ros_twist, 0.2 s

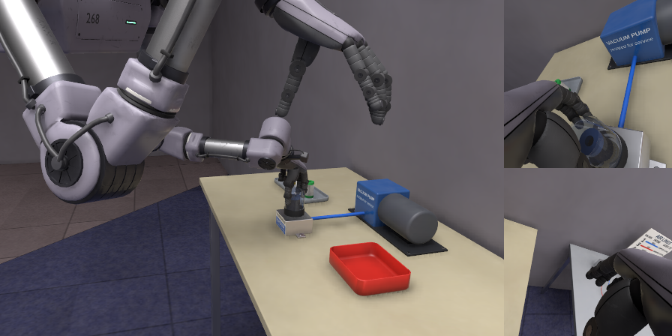R 505 -196 1279, 0 1 -100, 100 0 0, 96, tips 15 -12 123, 26 105 124, 5 106 125, -16 106 122, -40 102 103. L 376 374 948, -1 0 -100, -28 -96 0, 61, tips 15 -9 124, 24 -84 125, 5 -85 125, -11 -40 66, -27 -38 59. Base. Camera 548 -719 1354, -25 93 -28, 96 27 1

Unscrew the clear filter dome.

right_twist: {linear: {x: 0.000, y: 0.000, z: 0.000}, angular: {x: 0.00, y: 0.00, z: 0.00}}
right_gripper: {position: 0.096}
right_thumb: {thumb_x: 0.000, thumb_y: 0.000, thumb_z: 0.000}
right_index: {index_x: 0.000, index_y: 0.000, index_z: 0.000}
right_middle: {middle_x: 0.000, middle_y: 0.000, middle_z: 0.000}
right_ring: {ring_x: 0.000, ring_y: 0.000, ring_z: 0.000}
right_little: {little_x: 0.000, little_y: 0.000, little_z: 0.000}
left_twist: {linear: {x: 0.000, y: 0.000, z: 0.000}, angular: {x: 0.01, y: -0.02, z: -1.98}}
left_gripper: {position: 0.061}
left_thumb: {thumb_x: 0.000, thumb_y: 0.000, thumb_z: 0.000}
left_index: {index_x: 0.000, index_y: 0.000, index_z: 0.000}
left_middle: {middle_x: 0.000, middle_y: 0.000, middle_z: 0.000}
left_ring: {ring_x: 0.000, ring_y: 0.000, ring_z: 0.000}
left_little: {little_x: 0.000, little_y: 0.000, little_z: 0.000}
cmd_vel: {linear: {x: 0.000, y: 0.000}, angular: {z: 0.00}}
